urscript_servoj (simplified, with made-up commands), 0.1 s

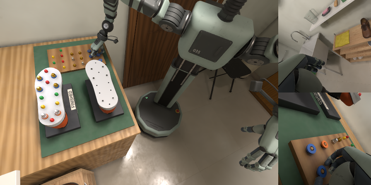R joints 146 66 -83 106 -60 12 -61, 165 -586 30, 0 1 -100, 91 -41 0, 17, tips 14 18 90, 14 60 91, 5 37 63, -8 34 55. L joints 150 21 49 97 55 -18 -17, 546 135 379, 0 0 -100, -100 0 0, 81, tips 13 10 103, 18 -89 104, 3 -89 105, -11 -90 102. Torso joints 811. Base. Camera 750 -158 737, -53 -8 -84, -38 91 15
right: servoj([2.5486, 1.1451, -1.4440, 1.8418, -1.0395, 0.2167, -1.0592])
right: rq_move(200)
right: set_thumb([0.014, 0.018, 0.090])
right: set_index([0.014, 0.060, 0.091])
right: set_middle([0.005, 0.037, 0.063])
right: set_ring([-0.008, 0.034, 0.055])
left: servoj([2.6147, 0.3693, 0.8510, 1.6863, 0.9673, -0.3062, -0.2950])
left: rq_move(0)
left: set_thumb([0.013, 0.010, 0.103])
left: set_index([0.018, -0.089, 0.104])
left: set_middle([0.003, -0.089, 0.105])
left: set_ring([-0.011, -0.090, 0.102])
set_torso([0.811])
set_base([0.000, 0.000, 0.0000])

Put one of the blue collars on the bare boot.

right: rq_move(218)
right: set_thumb([0.015, 0.022, 0.090])
right: set_index([0.014, 0.055, 0.091])
right: set_middle([0.005, 0.037, 0.062])
set_base([0.000, 0.000, 0.0004])
